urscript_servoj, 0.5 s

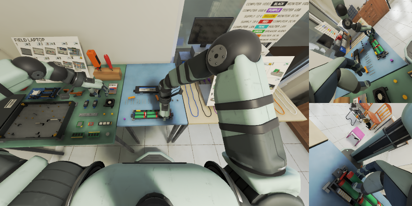R joints 128 -8 23 101 4 -50 -157, 393 -64 40, 21 -1 -98, -98 4 -21, 13, tips 12 25 105, 21 50 106, 5 52 105, -8 36 47. L joints 146 63 32 108 40 -37 -107, 447 277 165, 0 -1 -100, -34 94 -1, 22, tips 13 -22 104, 20 -57 105, 5 -57 105, -8 -34 55. Torso joints 689. Base. Head 0 58. Camera 123 2 608, 53 0 -85, 0 -100 0
servoj([2.2263, -0.1450, 0.3956, 1.7638, 0.0658, -0.8679, -2.7389]) # right
rq_move(213) # right
set_thumb([0.012, 0.025, 0.105]) # right
set_index([0.021, 0.050, 0.106]) # right
set_middle([0.005, 0.052, 0.105]) # right
set_ring([-0.008, 0.036, 0.047]) # right
servoj([2.5504, 1.0992, 0.5542, 1.8795, 0.7003, -0.6393, -1.8620]) # left
rq_move(185) # left
set_thumb([0.013, -0.022, 0.104]) # left
set_index([0.020, -0.057, 0.105]) # left
set_middle([0.005, -0.057, 0.105]) # left
set_ring([-0.008, -0.034, 0.055]) # left
set_torso([0.689])
set_base([0.000, 0.000, 0.0000])
set_head([-0.0013, 1.0139])

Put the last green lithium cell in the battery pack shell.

servoj([2.1943, -0.1523, 0.3862, 1.7528, 0.0632, -0.8468, -2.7359]) # right
rq_move(253) # right
set_thumb([0.015, 0.037, 0.102]) # right
set_index([0.019, 0.044, 0.104]) # right
set_middle([0.005, 0.048, 0.103]) # right
rq_move(184) # left
set_thumb([0.012, -0.022, 0.104]) # left
set_ring([-0.008, -0.034, 0.056]) # left
set_base([0.000, 0.000, -0.0001])
